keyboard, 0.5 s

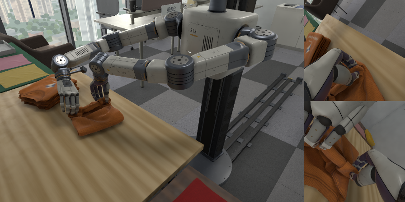R -348 543 750, -2 94 -33, 60 -25 -76, 3, tips 16 41 122, 21 60 125, 4 60 125, -13 54 122, -28 57 109. L -219 541 832, 9 98 -18, 46 -20 -87, 4, tips 17 -41 122, 21 -60 125, 4 -60 125, -13 -56 122, -28 -58 109. Base. Camera 1387, 0 55 84, 100 0 0

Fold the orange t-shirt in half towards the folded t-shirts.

R> r1 z17 thumb -2 -22 5 index 1 13 3 middle -1 9 2 ring 0 10 0 little 0 9 0 L> r1 s1 z15 thumb -2 23 5 index 0 -11 2 middle 0 -8 1 ring 0 -8 0 little 0 -8 0
